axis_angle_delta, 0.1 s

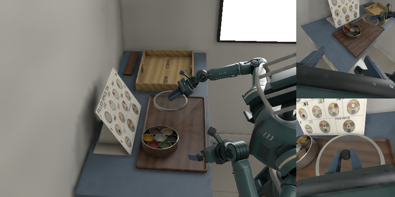R 420 -548 116, 83 8 -55, 10 -100 0, 25. L 388 104 305, 35 -72 -60, -90 -44 0, 110. Base. Camera 662 1112 1257, -6 -82 -57, -100 9 -3

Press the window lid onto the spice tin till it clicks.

right position: 2.0 5.7 0.0; rotation: 0.08 -0.02 1.00 6.5; gripper: 0.0
left position: 0.0 0.0 0.0
base: 0.0 0.0 0.0
